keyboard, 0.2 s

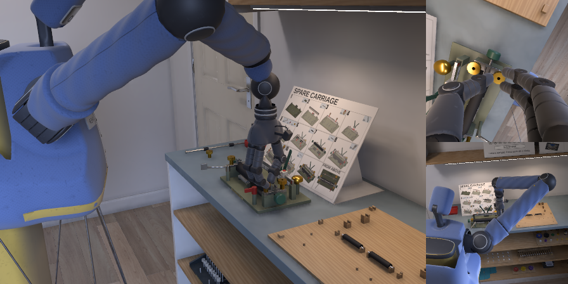R 126 501 1227, 0 100 0, -77 0 -64, 13, tips 0 -18 176, 15 18 177, -15 16 177. Base. Camera 597, -1 30 95, 100 5 0

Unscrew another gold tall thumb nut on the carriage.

> a1 w1 q21 x13
